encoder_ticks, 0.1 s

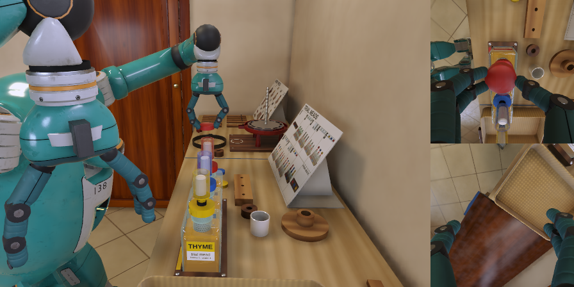R joints 95 117 -56 117 119 -104 -11, 305 -426 338, 0 0 -100, 77 64 0, 121, tips 0 -70 146, 12 69 147, -12 68 147. L joints 109 63 -64 110 -69 100 72, 409 139 301, 0 0 -100, 100 -4 0, 35, tips 0 26 145, 12 -27 146, -12 -26 146. Torso joints 461. Base. Camera 459 -714 544, -3 94 -34, 100 3 0
3125,3381,1406,3377,3402,864,1924,121,0,-70,146,12,69,147,-12,68,147,3290,2766,1318,3296,1260,3191,2862,35,0,26,145,12,-27,146,-12,-26,146,461,0,0,2048

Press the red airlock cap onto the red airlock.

3126,3381,1408,3378,3403,864,1926,121,0,-70,145,12,69,146,-12,68,146,3303,2710,1310,3267,1250,3187,2889,20,0,0,134,12,-3,138,-12,-4,139,461,0,0,2048
